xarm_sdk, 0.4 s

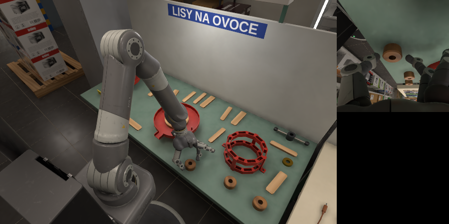R 381 -126 41, -18 -33 -93, 89 -47 0, 70, tips 0 -47 176, 30 125 157, 0 46 178, -30 125 157. Base. Camera -100 -361 926, 59 41 -70, 51 -86 -7
arm.set_servo_cartesian([380.9, -126.4, 41.5, -179.9, 22.2, 62.3])
arm.set_gripper_position(389)
arm.move_thumb(0.0, -47.4, 175.8)
arm.move_index(30.3, 124.6, 156.9)
arm.move_middle(0.0, 45.5, 178.2)
arm.move_ring(-30.3, 124.6, 156.9)
base.move(0.0, 0.0, 0.0)

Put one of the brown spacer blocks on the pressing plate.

arm.set_servo_cartesian([381.3, -126.6, 30.7, -180.0, 22.1, 62.3])
arm.set_gripper_position(390)
arm.move_index(30.3, 124.9, 156.7)
arm.move_middle(0.0, 45.9, 178.2)
arm.move_ring(-30.3, 125.1, 156.2)
